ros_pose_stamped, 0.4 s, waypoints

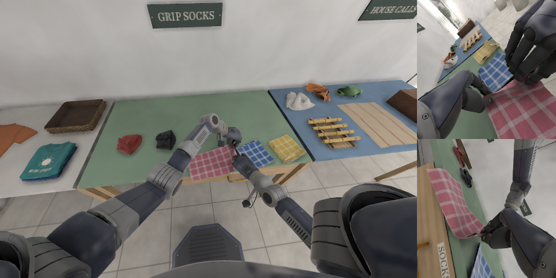R 427 -191 868, 69 -8 -72, 57 67 47, 0, tips 13 41 125, 22 51 126, 1 50 127, -13 47 122, -28 49 109. L 530 -201 864, 1 -11 -99, -5 99 -11, 0, tips 15 -37 124, 21 -51 126, 9 -51 127, -12 -47 122, -28 -49 110. Base. Camera 108 -11 1491, 61 -7 -79, -12 -99 0
right_pose: {position: {x: 0.4265, y: -0.1915, z: 0.8676}, orientation: {x: 0.387, y: 0.843, z: 0.115, w: 0.355}}
right_gripper: {position: 0.0000}
right_thumb: {thumb_x: 0.0130, thumb_y: 0.0413, thumb_z: 0.1246}
right_index: {index_x: 0.0217, index_y: 0.0508, index_z: 0.1258}
right_middle: {middle_x: 0.0014, middle_y: 0.0498, middle_z: 0.1269}
right_ring: {ring_x: -0.0128, ring_y: 0.0471, ring_z: 0.1217}
right_little: {little_x: -0.0275, little_y: 0.0491, little_z: 0.1092}
left_pose: {position: {x: 0.5301, y: -0.2014, z: 0.8636}, orientation: {x: -0.027, y: 0.998, z: -0.055, w: 0.003}}
left_gripper: {position: 0.0000}
left_thumb: {thumb_x: 0.0150, thumb_y: -0.0369, thumb_z: 0.1243}
left_index: {index_x: 0.0212, index_y: -0.0513, index_z: 0.1259}
left_middle: {middle_x: 0.0087, middle_y: -0.0508, middle_z: 0.1273}
left_ring: {ring_x: -0.0123, ring_y: -0.0473, ring_z: 0.1220}
left_little: {little_x: -0.0279, little_y: -0.0491, little_z: 0.1095}
base: {forward: 0.0000, left: 0.0000, turn_left: 0.000}

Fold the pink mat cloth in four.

right_pose: {position: {x: 0.4391, y: -0.1718, z: 0.9123}, orientation: {x: 0.319, y: 0.872, z: 0.077, w: 0.363}}
right_thumb: {thumb_x: 0.0191, thumb_y: 0.0751, thumb_z: 0.1071}
right_index: {index_x: 0.0189, index_y: 0.0312, index_z: 0.1172}
right_middle: {middle_x: 0.0055, middle_y: 0.0375, middle_z: 0.1202}
right_ring: {ring_x: -0.0128, ring_y: 0.0479, ring_z: 0.1217}
right_little: {little_x: -0.0277, little_y: 0.0499, little_z: 0.1092}
left_pose: {position: {x: 0.5434, y: -0.1698, z: 0.8995}, orientation: {x: -0.028, y: 0.998, z: -0.062, w: 0.002}}
left_thumb: {thumb_x: 0.0194, thumb_y: -0.0695, thumb_z: 0.1089}
left_index: {index_x: 0.0191, index_y: -0.0315, index_z: 0.1168}
left_middle: {middle_x: 0.0049, middle_y: -0.0377, middle_z: 0.1203}
left_ring: {ring_x: -0.0122, ring_y: -0.0472, ring_z: 0.1219}
left_little: {little_x: -0.0278, little_y: -0.0491, little_z: 0.1095}
base: {forward: -0.0001, left: 0.0001, turn_left: 0.000}
